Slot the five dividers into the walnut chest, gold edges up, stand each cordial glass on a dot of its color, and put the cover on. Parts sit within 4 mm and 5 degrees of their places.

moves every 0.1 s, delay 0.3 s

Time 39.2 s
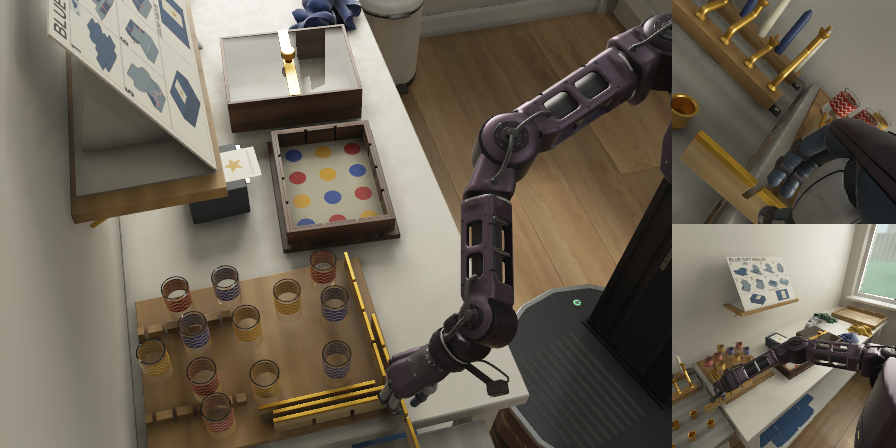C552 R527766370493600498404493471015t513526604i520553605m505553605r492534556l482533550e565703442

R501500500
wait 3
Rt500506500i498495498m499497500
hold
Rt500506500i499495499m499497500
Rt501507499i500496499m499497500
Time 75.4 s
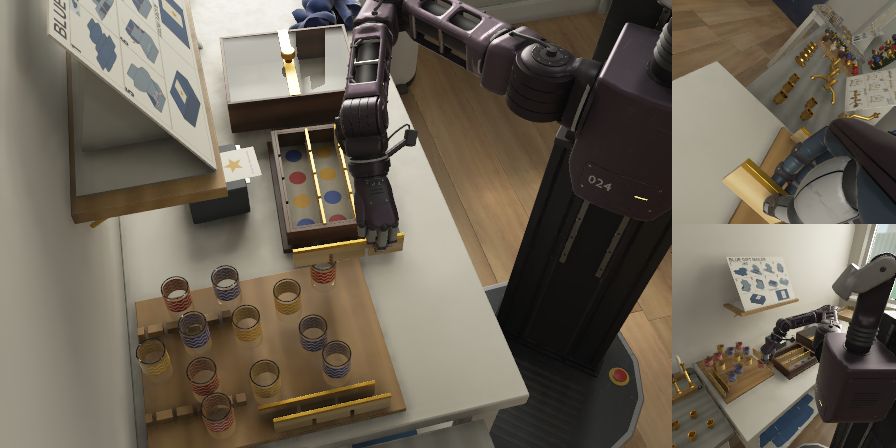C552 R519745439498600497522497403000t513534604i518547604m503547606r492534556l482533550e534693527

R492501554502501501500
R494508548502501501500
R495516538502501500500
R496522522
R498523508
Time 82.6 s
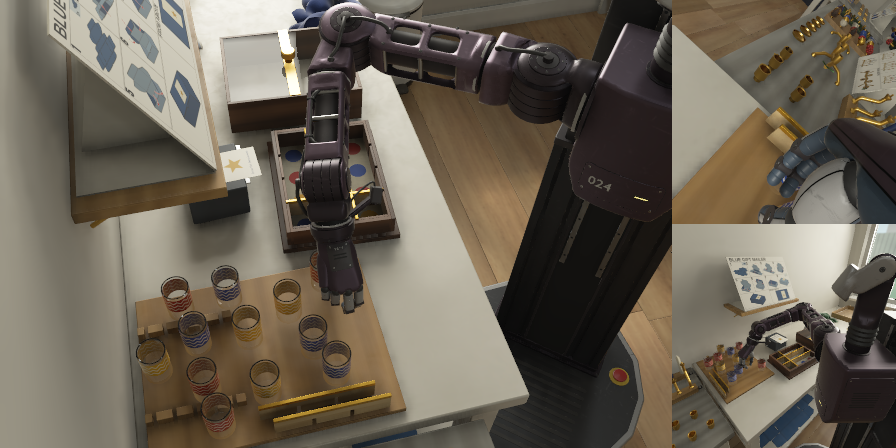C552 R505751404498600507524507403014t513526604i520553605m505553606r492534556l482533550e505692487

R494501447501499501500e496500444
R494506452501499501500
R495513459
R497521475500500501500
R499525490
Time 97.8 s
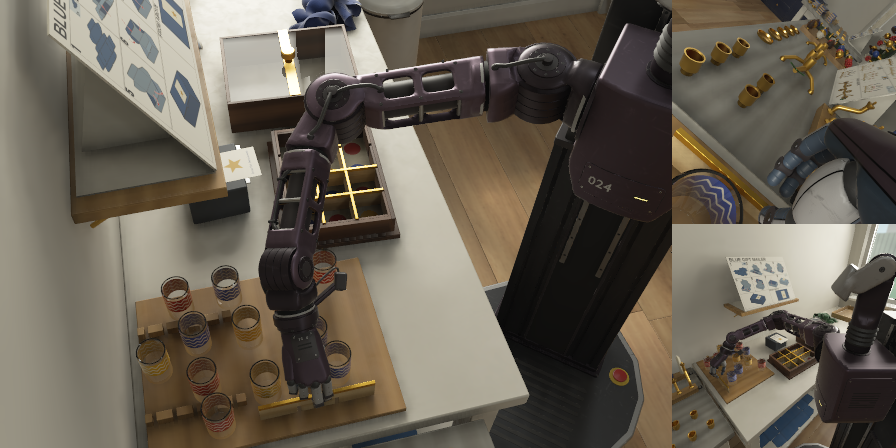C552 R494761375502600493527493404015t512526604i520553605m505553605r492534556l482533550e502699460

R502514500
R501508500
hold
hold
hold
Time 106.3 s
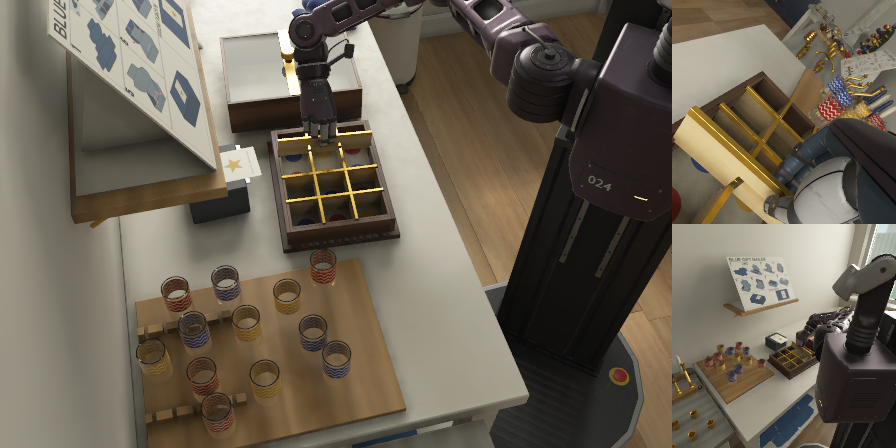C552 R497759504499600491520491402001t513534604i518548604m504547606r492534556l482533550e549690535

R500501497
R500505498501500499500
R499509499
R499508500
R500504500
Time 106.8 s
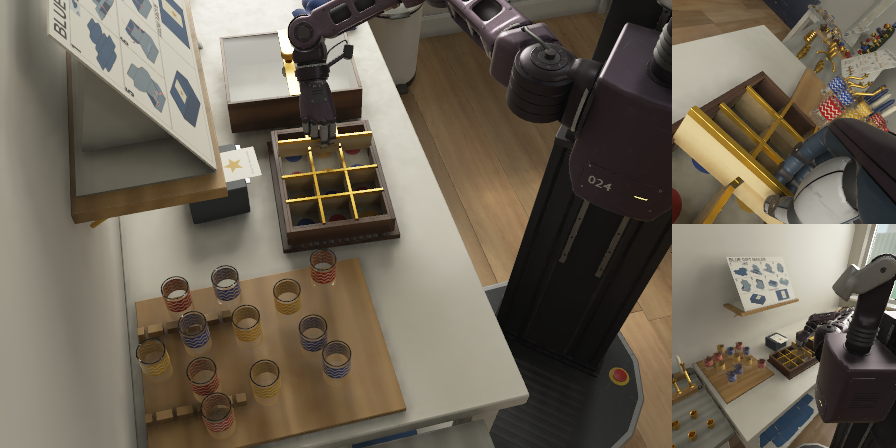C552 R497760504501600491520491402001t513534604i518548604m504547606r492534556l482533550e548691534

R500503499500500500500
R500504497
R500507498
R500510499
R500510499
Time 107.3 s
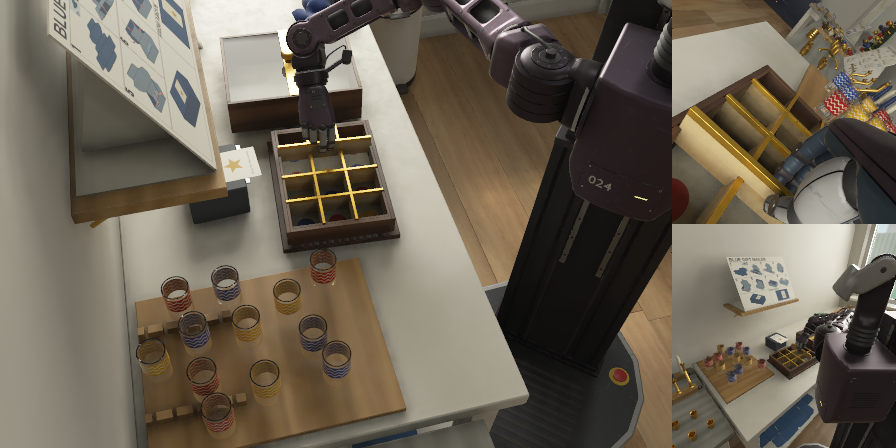C552 R496764504502600492520491402000t513535604i518548604m504547606r492534556l482533550e547693534

R500507499
R500504499
hold
hold
Rt499501500i500497499m500499500
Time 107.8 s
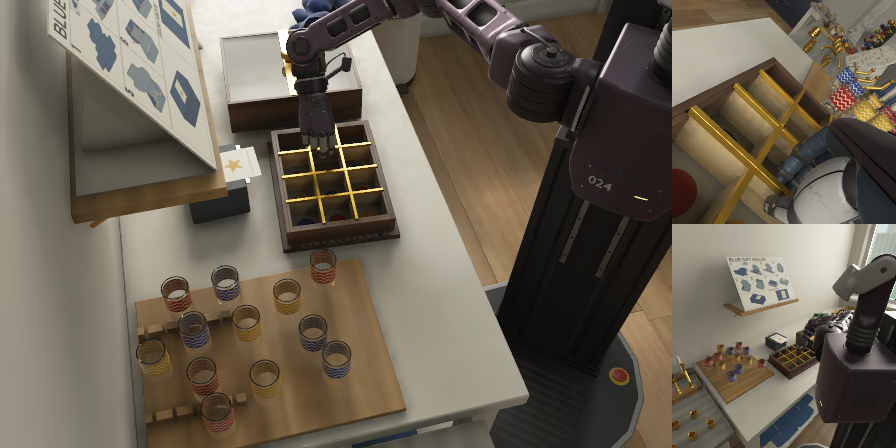C552 R496768504502600492520491402000t513535604i518548604m504547606r492534556l482533550e546695533

Rt501500500i500499500m500499500
Rt500498500i500502500m500502500
Rt500497499i500505500m500504499
Rt500488500i500512501m500512500
R500499498t500475500i501524501m500523499
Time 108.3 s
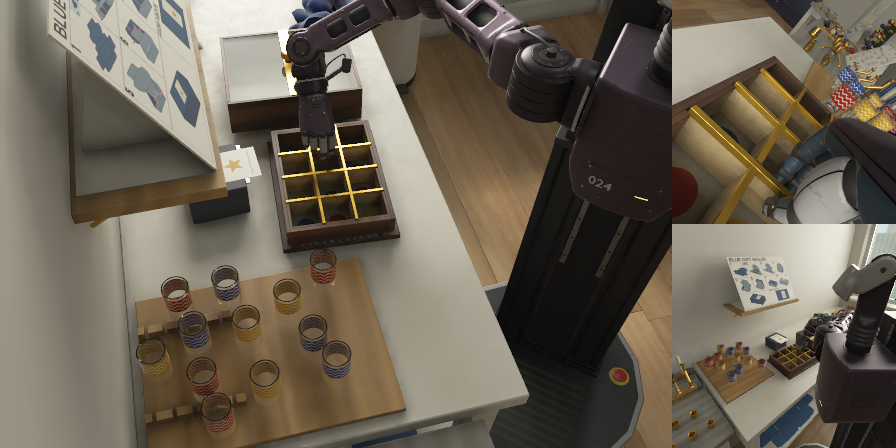C552 R496768504502600492520492402003t513533604i518549604m504548606r492534556l482533550e546695533

Rt500473501i501525501m501524500
Ri501515500
Ri501505500
Rm501502500
hold
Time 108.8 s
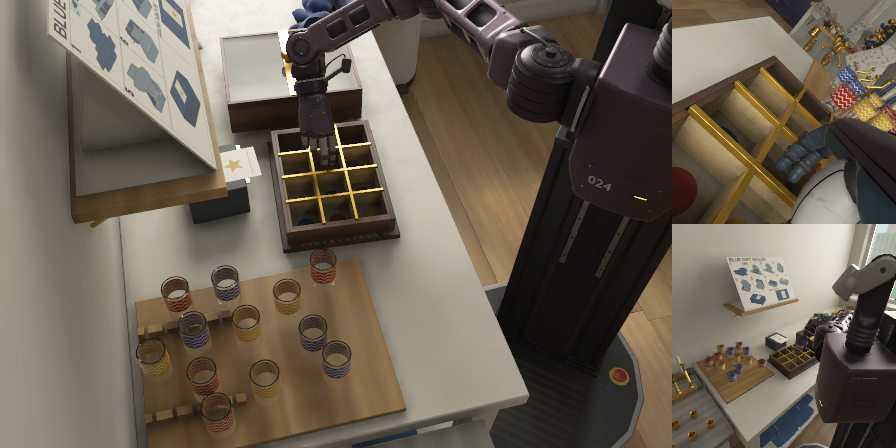C552 R496768504502600492520492402057t513505605i519576605m504574605r492534556l482533550e546695533

hold
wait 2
R501492499
R501478499
R501465499e504479504
R501458499
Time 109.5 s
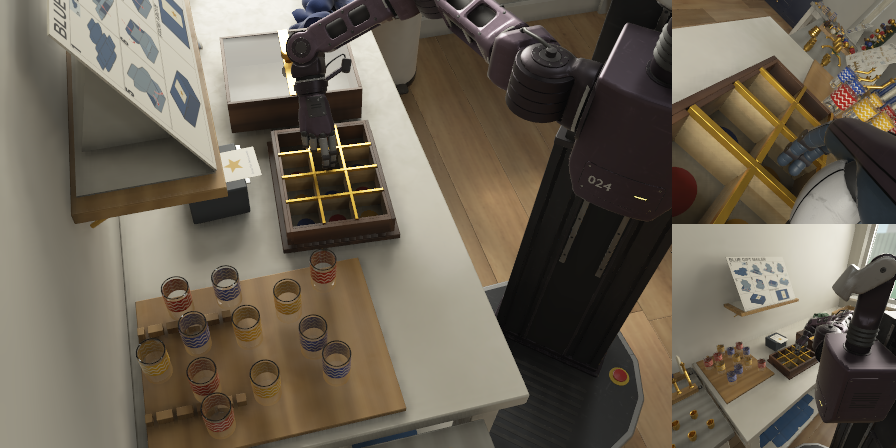C552 R496767504502600492520491402061t513502605i519576606m505576605r492534556l482533550e546695533

R501456499
R501454499e504472500
R500457498e502471498
R500462498e503478498
R500473498e501486498
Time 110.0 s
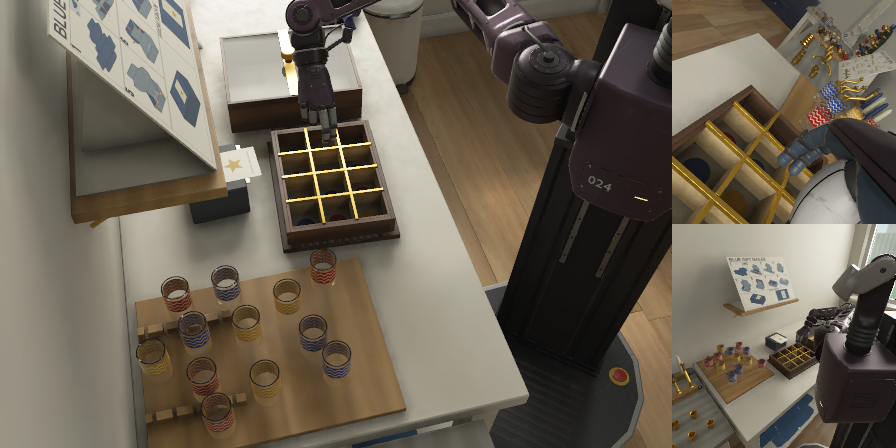C552 R497746504501600492520492402061t513502605i519576606m505576605r492534556l482533550e550682535

R501487499
hold
hold
hold
hold
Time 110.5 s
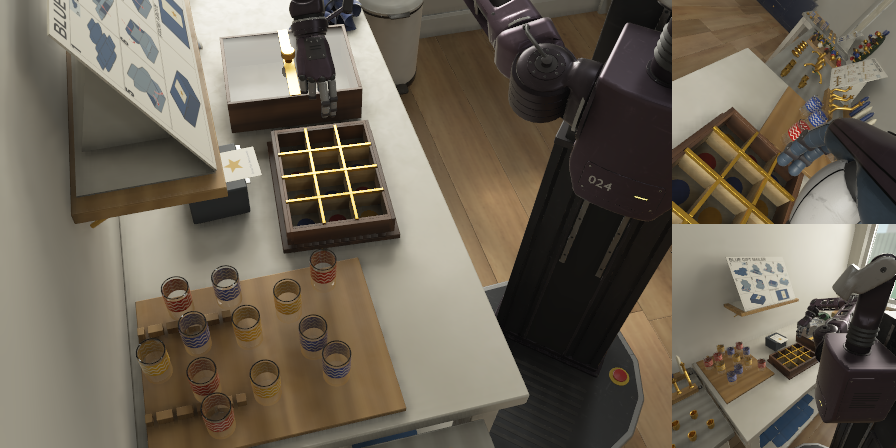C552 R497734504501600492520492402061t513502605i519576606m505576605r492534556l482533550e552675534

B502504497
B507514489
B514527479
B521538471
B524545466
B525546465
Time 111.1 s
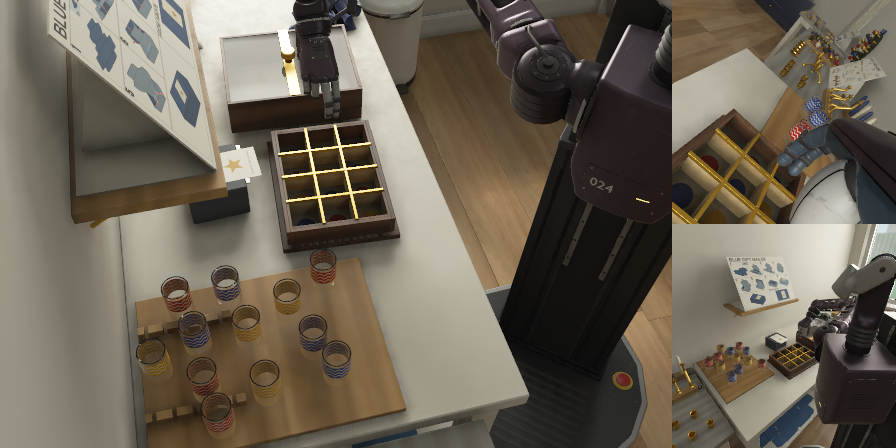C552 R501735504502600491517491402061t513502605i519576606m505576605r492534556l482533550e558674531

B521540469
B516529477
B508515488
hold
hold
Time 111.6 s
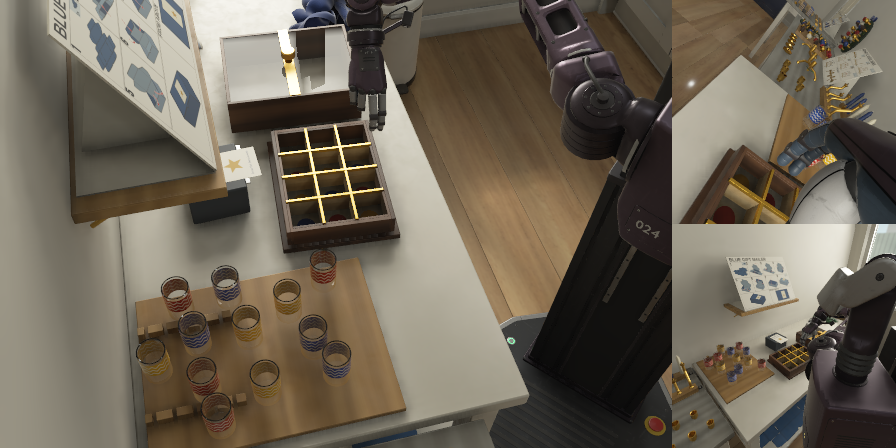C552 R521734495500600492506492400061t513502605i519576606m505576605r492534556l482533550e579675517

hold
hold
hold
hold
hold
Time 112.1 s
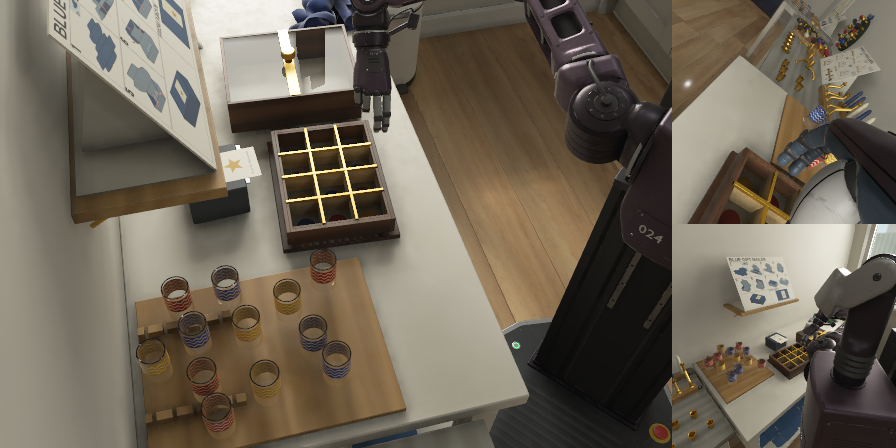C552 R521734495500600491505491400061t513502605i519576606m505576605r492534556l482533550e580675516

hold
hold
hold
R500502499
R500509499e499510500
R500517498e499518500
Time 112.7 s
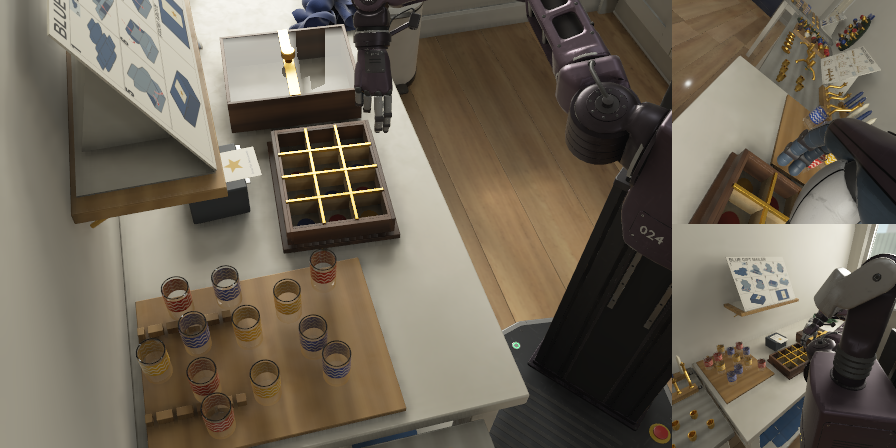C552 R521734495500600492505492400061t513502605i519576606m505576605r492534556l482533550e580675516

R500521498e499522500
R500520499e499521500
R500514499e499517500
Re500508499
hold
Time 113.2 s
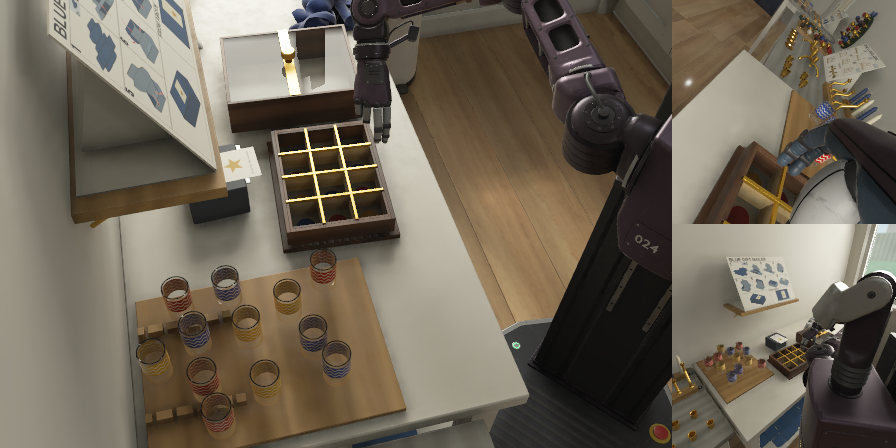C552 R521743495500600492505492400061t513502605i519576606m505576605r492534556l482533550e580683516

R501499498
hold
hold
R495502486501504500500
R490504472501508500500
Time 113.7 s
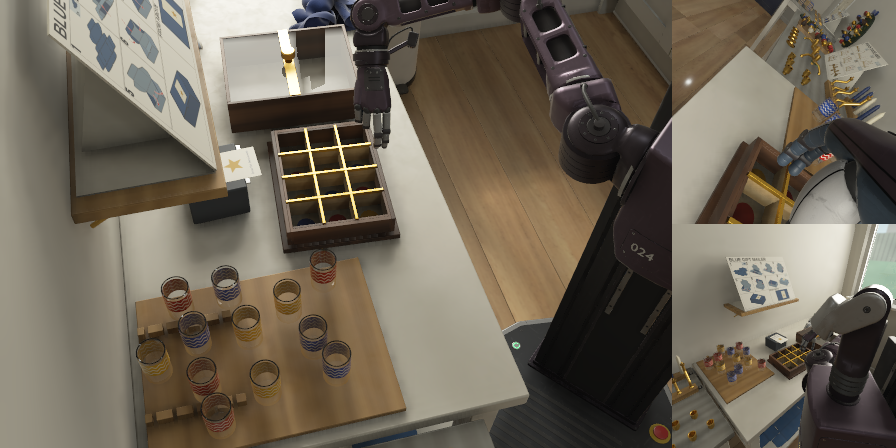C552 R521744495500600492505492400061t513502605i519576606m505576605r492534556l482533550e580685516

R485506460502511500500
R483507454502514500500
R482507451501515500500e482491493
R482507452501514500500
R482507452502514500500
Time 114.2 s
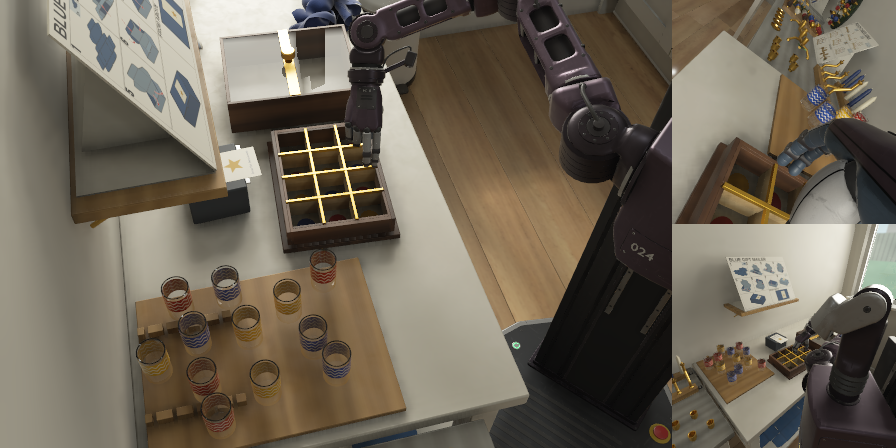C552 R515747480500600494489494401061t513502605i520576606m505576605r492534556l482533550e577683515

R481507451502515501500
R481507451502515501500
R481507451501515500500
R482507451501515500500e461480467
R482507452501514500500e459478459
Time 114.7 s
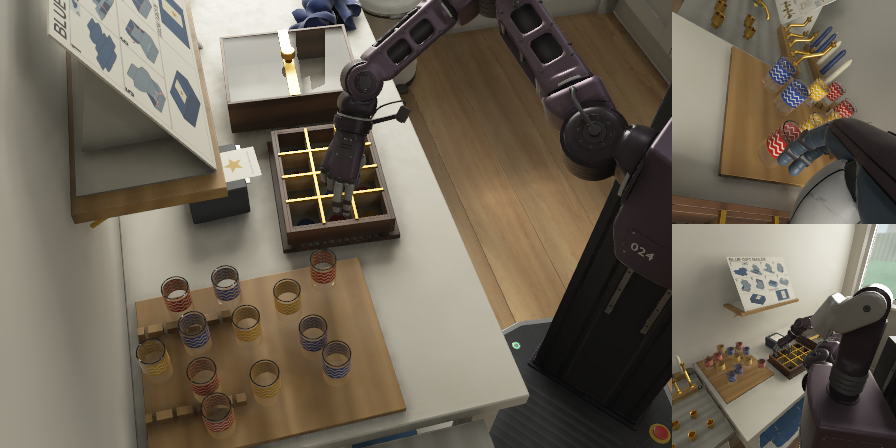C552 R505751456499600498463498407061t513502605i520576606m505576605r492534556l482533550e562676508

R485506459501512500500e466482460
R489505468500509500500
R495502482500505500500
R499500493
hold
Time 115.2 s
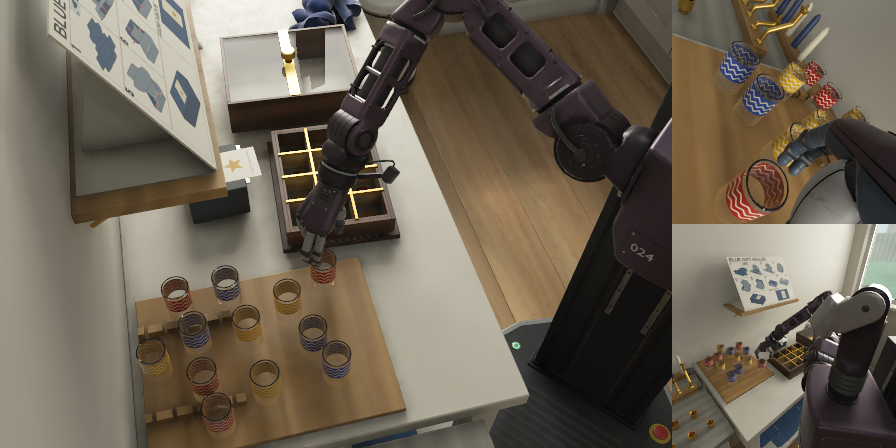C552 R496754434500600500443500418061t513502605i520576606m505576605r492534556l482533550e544666488

hold
hold
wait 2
R501500500
hold
hold
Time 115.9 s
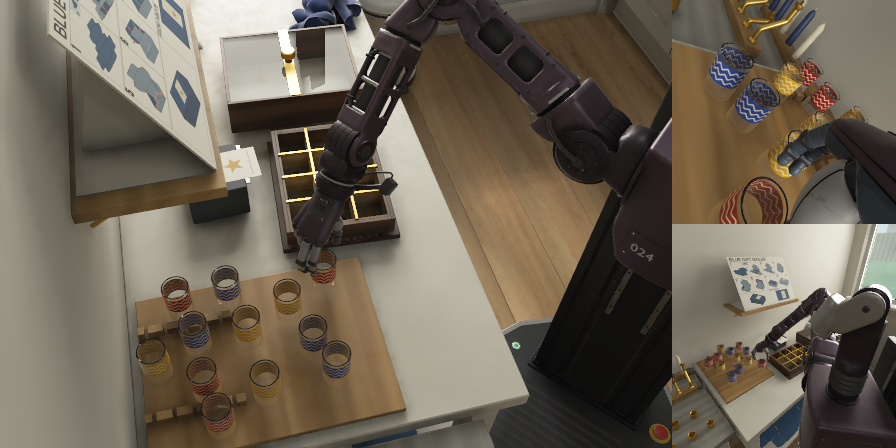C552 R496754432500600500442500418061t513502605i520576606m505576605r492534556l482533550e543665486

hold
R500506499t500511500i500489500m500488500
R499512499
R499516499t499510500i500490500m500489500
R501517499t499503500
R501511499i500499499m500499499
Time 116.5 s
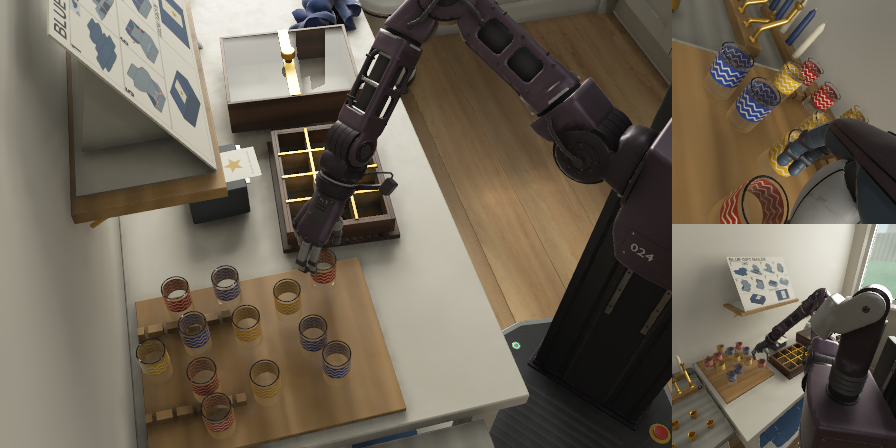C552 R496756433500600500442500418050t513507605i520570606m505570606r492534556l482533550e542667485

Rt501508499i500497499m500497499r500500498l500500498
Rt502514498i500495499m500494498l501500498
R501498499i500494500r500500497
R501485499t501515497i499491499m500491498l501500498
R500469498m500490498r500500498
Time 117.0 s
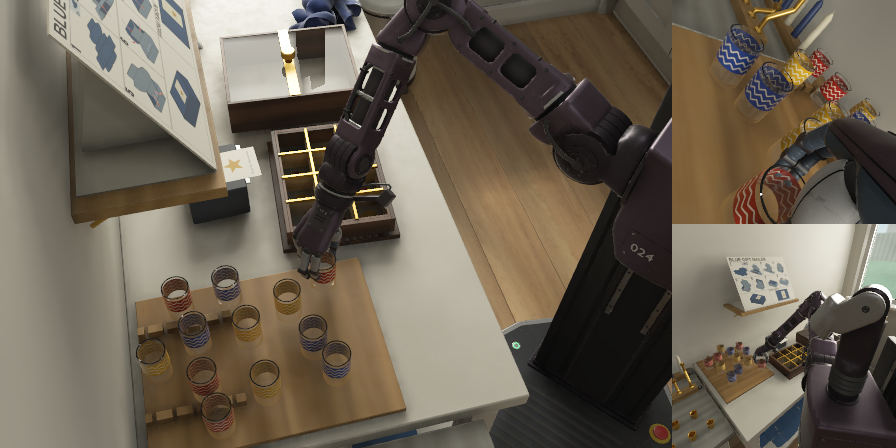C552 R496762433500600500442500418039t513512605i520565605m505564605r492534555l482533549e539669484

R501458500t500515497r500500498l500500498
R502456504r500500498l500500498
R504464520
R507476536m500492498r500500498l500500498e532503531
R509488548e534510533
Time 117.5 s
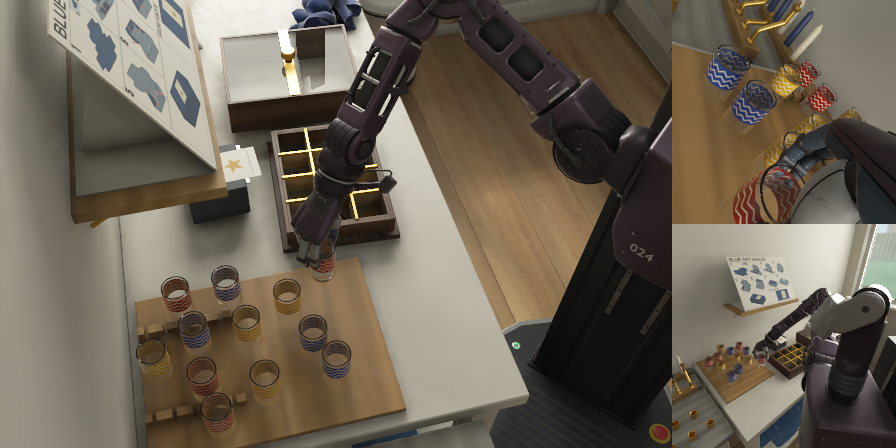C552 R496748433500600500442500418037t513513604i520563605m505563605r492533551l483533546e547663489

R509496554500500500500e534515532
R510500554r500501498l500501499
R510501555
R510500555
R509500555
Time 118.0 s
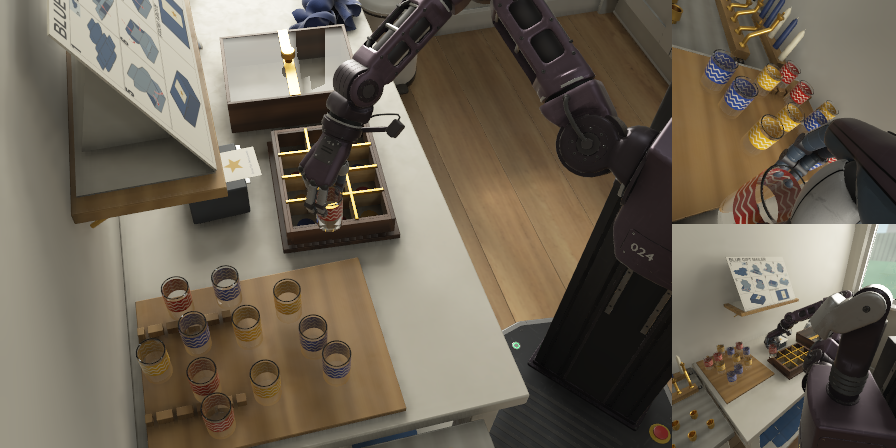C552 R500739455500600499442499419037t513513604i520563605m505563605r492533549l482533544e566668506

R509500554r499501499l500501499
R509500556e519514510
R510499556e515512507
R510500554e510513506
R508504551e505516505
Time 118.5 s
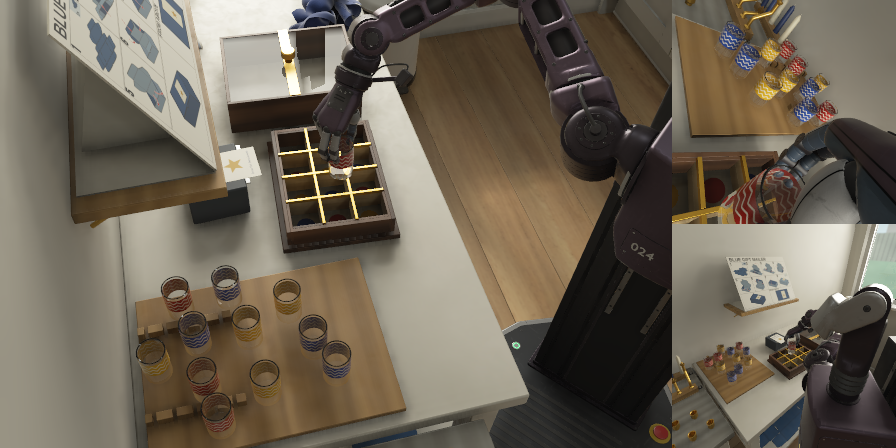C552 R505740485500600499442499419037t513513604i520563605m505563605r492535547l482534543e580677514

R507510545e500517504
R504517528e496517503
R502521513e495515502
R501515503e495509501
Re497502500
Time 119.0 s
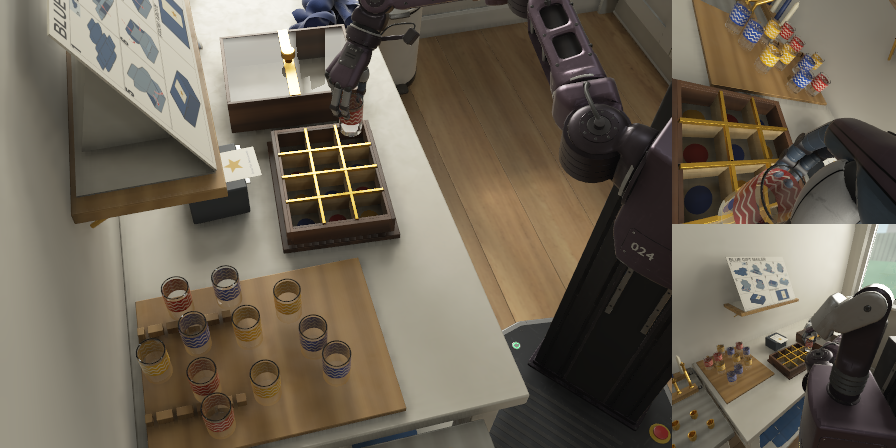C552 R509743511500600499442499419037t513513604i520563605m505563605r491535547l482535543e583686517

hold
hold
hold
hold
hold
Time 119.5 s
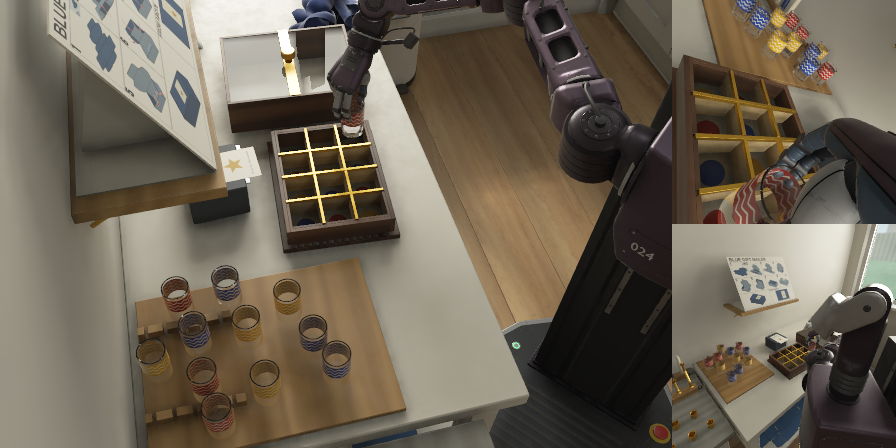C552 R510748513500600500442500419037t513513604i520563605m505563605r491535547l482535543e583688517

R499499498
hold
R500499499
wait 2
R502510499500500501500
R503522499499500501500
R502526499
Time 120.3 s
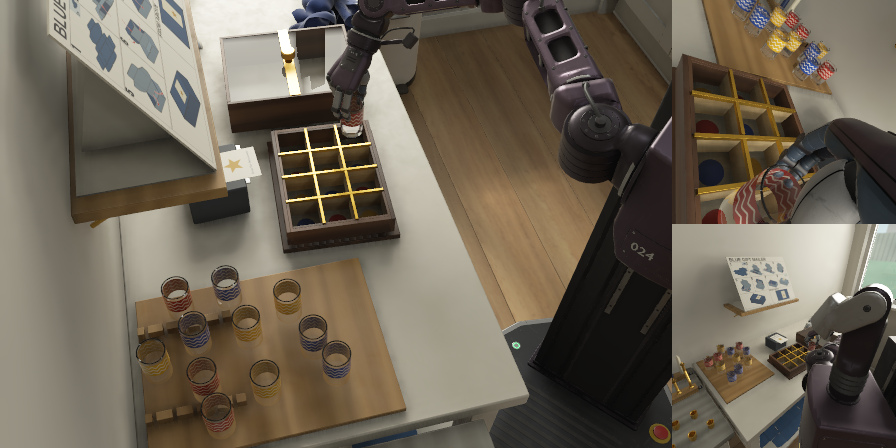C552 R509748513500600500442500419037t513513604i520563605m505563605r491535547l482535543e583688517

R500523499
R500517499
R500512498
R501505498
hold
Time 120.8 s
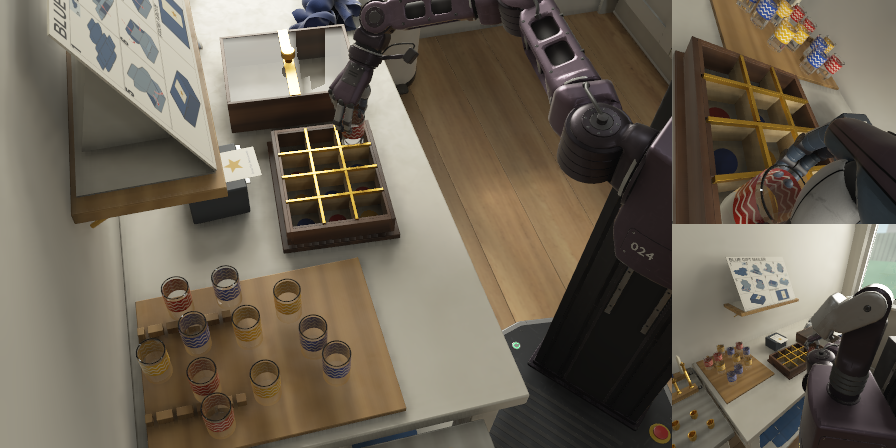C552 R510758514499600499442499419037t513513604i520563605m505563605r491535547l482535543e582694518

R500500499
hold
Rt501512498i499494499m500494498r500501500
Rt500504500i500498500m500498500
Rt500499500i500501500m500501500r500499500
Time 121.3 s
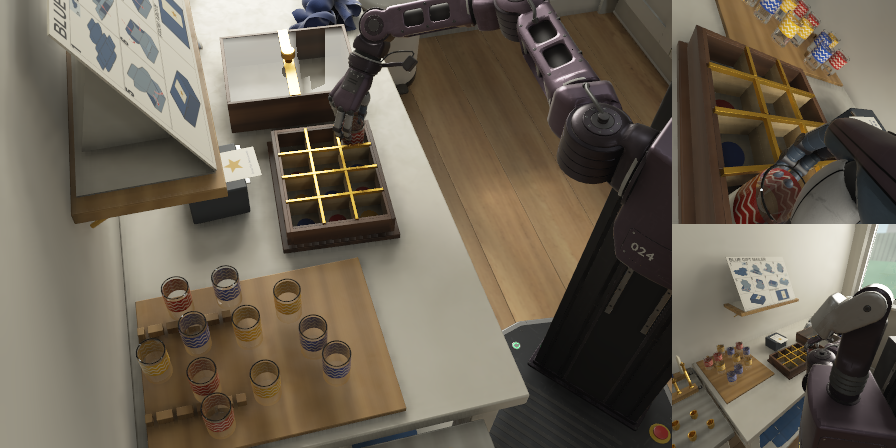C552 R510761513499600499442499419040t513511605i520564605m505564605r491535547l482535543e582696518

Rt500497500i500503500m500503500r500499500
Rt500495500i500505500m500505500
Rt500488500i500513500m500514500r500500503l500500502
Rt500492500i500511500m500511500r500499503l500499503
Ri500507500r500499506l501498505
R501496498i500501500l500499503
R500484496l500500503
R499472491r500500502l500500501e501482499
R497474475l501500501e499478498
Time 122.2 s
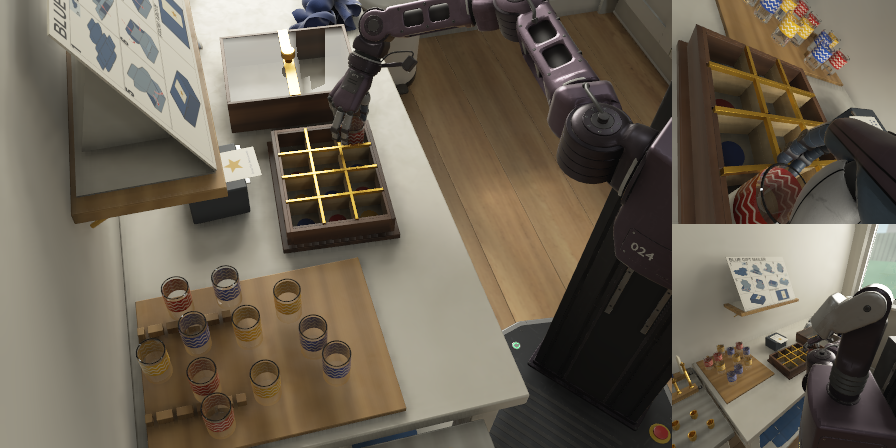C552 R510761514499600499442499419062t513502605i520577606m505577605r492533552l482533547e582696518

R495482457r500500502l501500501e498479497
R493492447e494483496
R492497444l500500501e487484494
R492499442500500500500
R492500442
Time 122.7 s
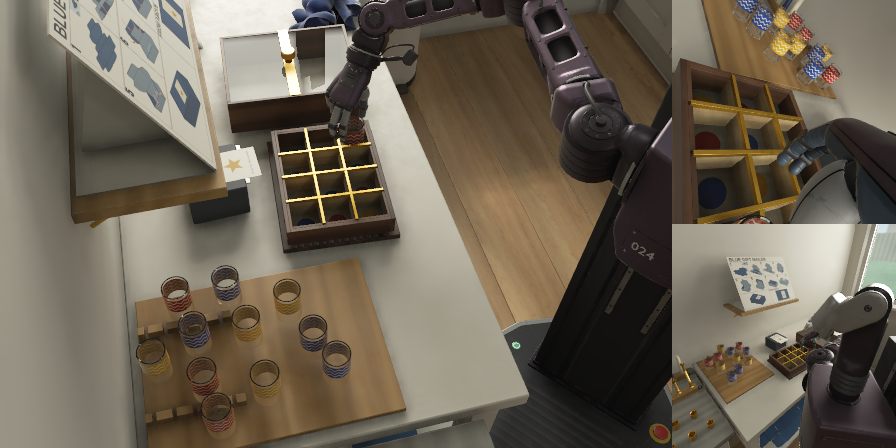C552 R508751501499600500442499419063t513501604i520577606m505577605r492533555l482533549e582685517

R492500443
R491499443
R491499442
R492500443
R492500444e462481469
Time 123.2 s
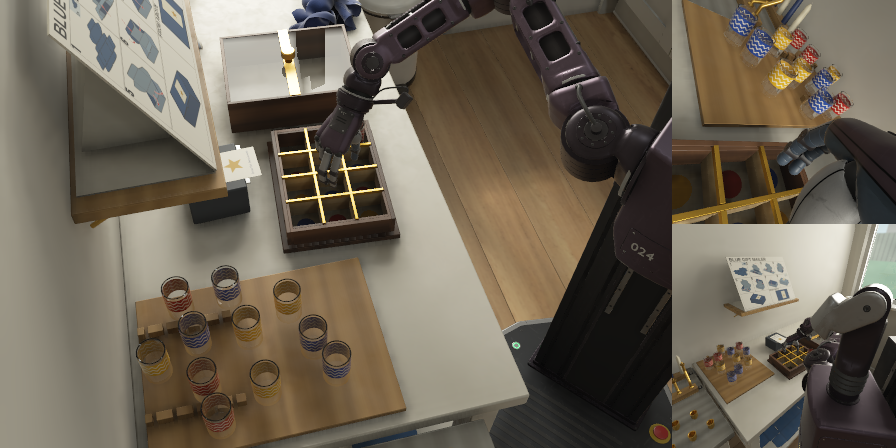C552 R503751471500600500442500419063t513501604i520577606m505577605r492533556l482533550e569676510

R492499444500500500500e461479463
R492500443
R492499443
R492500443
R492499443
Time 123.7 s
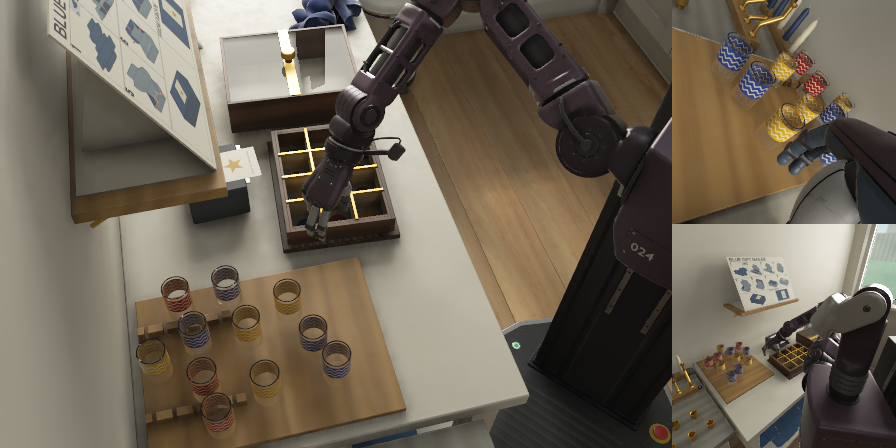C552 R499750441500600500442500418063t513501604i520577606m505577605r492533556l482533550e549665493

R492499442
R492500444
R493506455
R495510468
R497507484
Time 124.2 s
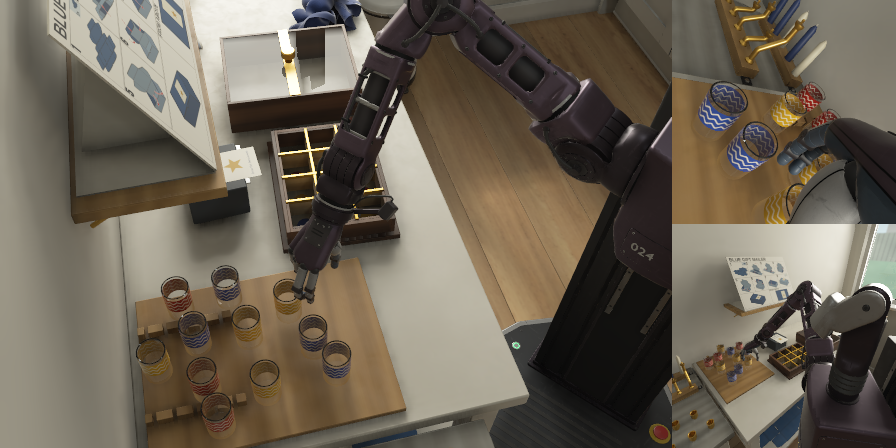C552 R494751411501600500442501418063t513501604i520577606m505577605r492533556l482533550e534656460

hold
R500499500
hold
hold
hold
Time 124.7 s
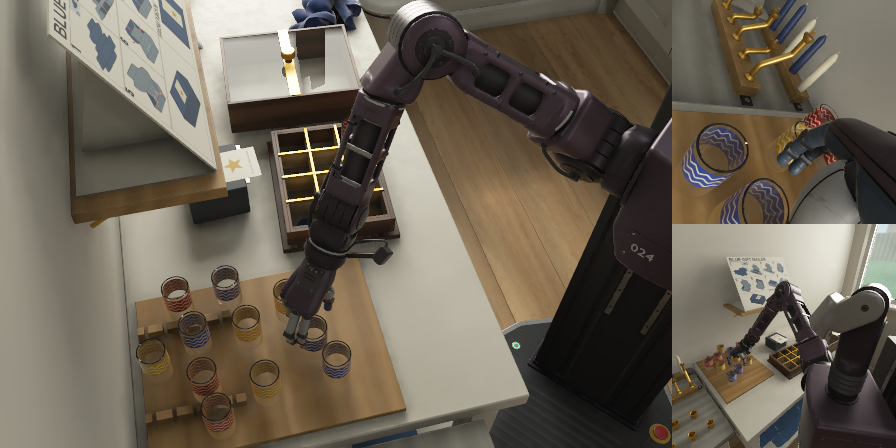C552 R492754400500600500442500418063t513501604i520577606m505577605r492533556l482533550e531657449

hold
R501498501
hold
hold
hold
R501506500t500506500i500495500m500494500
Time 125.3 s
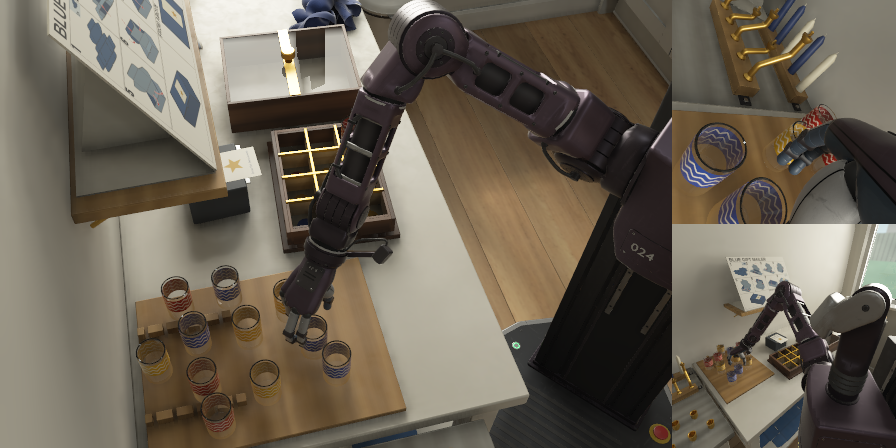C552 R492754400500600500442500418063t513501604i520577606m505577605r492533556l482533550e532657449

R500512500t500512500i500489500m500488500e494510499
R500517500t499512500i500489500m500488500
R500517500t500501500i500501500m500499500
R501510499500500500500t500506499i500498499m500497499r500500499
R501503499t501512498i499495499m500495498r500500497l500500498
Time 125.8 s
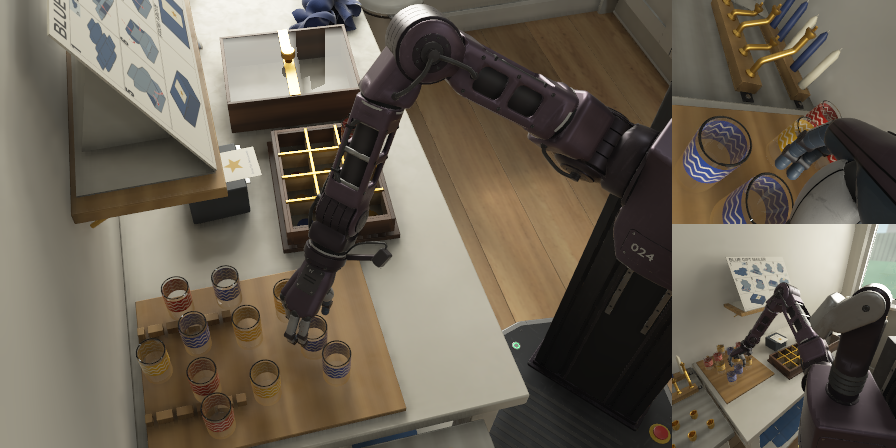C552 R492759400500600500442500418043t513511605i520567606m505567606r492533556l482533550e530660448

Rt501516498i499491499m500492498l501500498
R501497500
R501484500t500514498i500492500m500492499r500500498l501500498
R502470500i500492499m500491498r500500498
R502459500r500500498l500500498
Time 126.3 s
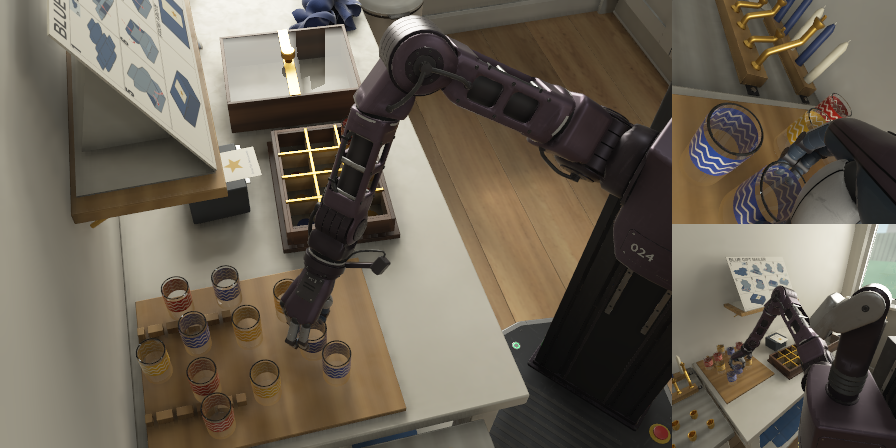C552 R492761400500600500442500418038t513515604i520566605m505566605r492533553l482533548e529662447

R502456504t501515497r500500498l500500498
R504463518
R508473534i499493499r500500498l500500498
R511486547
R512496553
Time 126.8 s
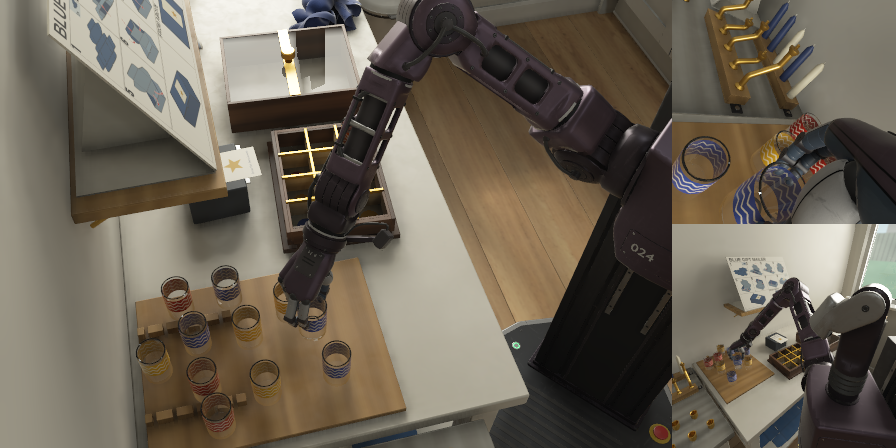C552 R492742403500600500442500419037t512515604i520565605m506565605r492533550l482533545e537653460

R512501554e525514552
R512501554t502515497m499492499r500501499l500501499
R512501554
R512501554
R512501554
